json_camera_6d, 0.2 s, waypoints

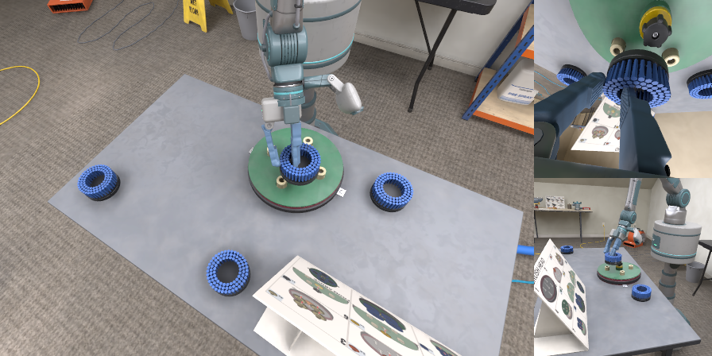R 60 -41 664, 9 91 41, 99 -10 0, 29. Base. Camera 694, -5 -51 -86
{"arm": {"position": [0.060, -0.041, 0.664], "rotation": [-0.042, -0.407, 0.912, 0.995, -0.103, 0.000], "gripper": 0.029}, "base": [0.000, 0.000, 0.000]}

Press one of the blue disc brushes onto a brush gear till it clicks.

{"arm": {"position": [0.081, -0.046, 0.668], "rotation": [-0.042, -0.407, 0.913, 0.995, -0.103, 0.000], "gripper": 0.000}, "base": [0.000, 0.000, 0.000]}
